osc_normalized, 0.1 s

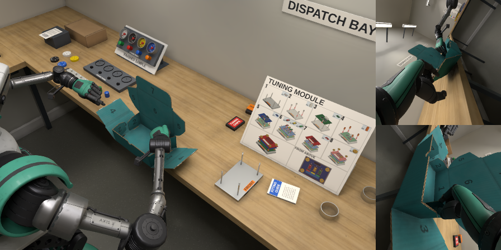R 564 -105 921, 51 1 -86, 28 94 18, 0, tips 14 43 124, 16 55 126, 7 45 63, -10 43 56, -22 42 51. L 524 270 952, 44 -49 -76, 8 86 -51, 28, tips 15 -17 124, 15 -77 125, 6 -43 74, -10 -41 66, -21 -39 59. Base. Camera -51 -802 1886, 54 50 -68, 68 -73 0

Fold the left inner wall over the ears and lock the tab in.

[0.000, 0.000, 0.000, 0.000, 0.000, 0.000, 0.99, 0.000, 0.000, 0.000, 0.000, 0.000, 0.000, 0.000, 0.000, 0.000, 0.000, 0.000, 0.000, 0.000, 0.000, 0.000, -0.002, 0.005, -0.045, -0.024, 0.005, 0.039, 0.42, 0.000, 0.000, 0.000, 0.000, 0.000, 0.000, 0.000, 0.000, 0.000, 0.000, 0.000, 0.000, 0.000, 0.000, 0.000, 0.000, 0.000, 0.000]
